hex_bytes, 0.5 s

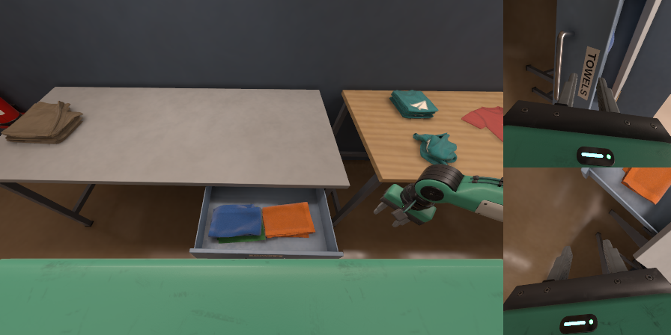R 438 590 226, 0 100 -1, -71 1 70, 50. L 26 765 72, 0 49 87, -1 -87 49, 32. Base. Head 0 54. Camera 1541, 0 81 58, 100 0 0

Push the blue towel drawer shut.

7FD8038018008008008AD6F854B96C827801838B53800800800800800
